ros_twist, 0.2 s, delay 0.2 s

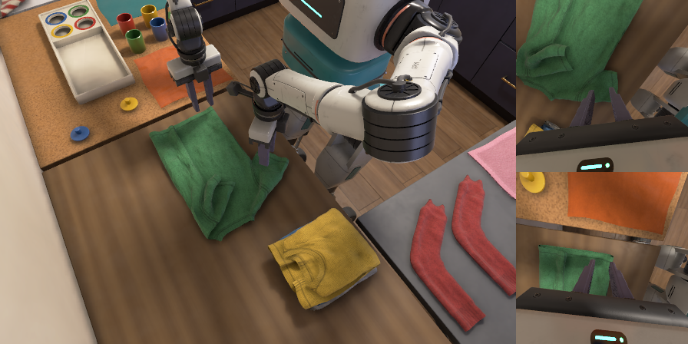R 380 -134 61, 0 0 -100, -100 1 0, 34. L 325 121 74, 1 0 -100, -78 -63 0, 35. Base. Camera 602 531 808, -27 -44 -86, -85 53 -1

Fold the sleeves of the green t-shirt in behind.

right_twist: {linear: {x: -0.014, y: 0.000, z: -0.037}, angular: {x: 0.00, y: 0.00, z: 0.00}}
right_gripper: {position: 0.034}
left_twist: {linear: {x: -0.024, y: 0.001, z: -0.053}, angular: {x: -0.02, y: 0.01, z: -0.12}}
left_gripper: {position: 0.035}
cmd_vel: {linear: {x: 0.000, y: 0.000}, angular: {z: 0.00}}
